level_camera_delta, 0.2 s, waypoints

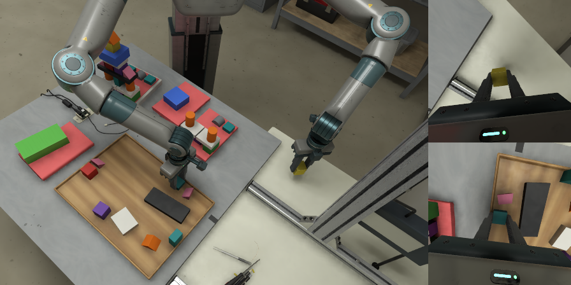R -25 985 494, -1 100 1, -60 0 -80, 38. L 427 948 558, 1 100 0, 99 0 16, 38. Base. Camera 1015, 9 82 56, 99 -11 0

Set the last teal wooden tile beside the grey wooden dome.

R500486500500500500490 L500500500500500500462 B500500500
